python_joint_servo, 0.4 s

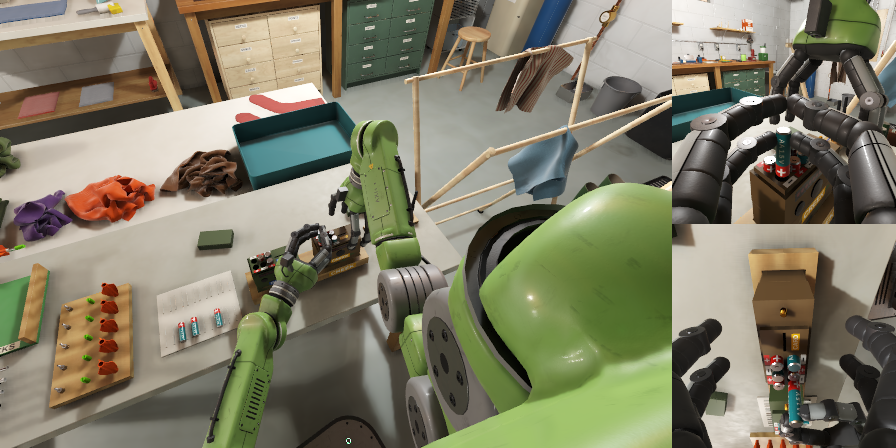R joints 25 -9 75 44 131 149 -71, 491 -332 995, 4 20 -98, -99 17 0, 100, tips 18 -58 147, 18 58 147, -18 58 146, -18 -58 146. L joints -41 -9 25 73 117 -21 -16, 489 -248 1031, 53 -84 9, -84 -54 0, 0, tips 18 9 145, 18 -5 144, -18 -13 146, -18 13 146. Torso joints 783. Base. Camera 96 -43 1623, 52 -34 -78, -54 -84 0
right.servo_j([0.430, -0.157, 1.313, 0.776, 2.294, 2.600, -1.242])
right.gripper.move(0.100)
right.move_thumb(0.018, -0.058, 0.147)
right.move_index(0.018, 0.058, 0.147)
right.move_middle(-0.018, 0.058, 0.146)
right.move_ring(-0.018, -0.058, 0.146)
left.servo_j([-0.708, -0.157, 0.436, 1.272, 2.037, -0.368, -0.273])
left.gripper.move(0.000)
left.move_thumb(0.018, 0.009, 0.145)
left.move_index(0.018, -0.005, 0.144)
left.move_middle(-0.018, -0.013, 0.146)
left.move_ring(-0.018, 0.013, 0.146)
torso.move(0.783)
base.move(0.000, 0.000, 0.000)

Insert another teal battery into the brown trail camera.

right.move_middle(-0.018, 0.058, 0.147)
left.servo_j([-0.706, -0.147, 0.421, 1.263, 2.047, -0.371, -0.281])
left.move_thumb(0.018, 0.008, 0.144)
left.move_index(0.018, -0.004, 0.143)
left.move_middle(-0.018, -0.005, 0.143)
left.move_ring(-0.018, 0.006, 0.143)
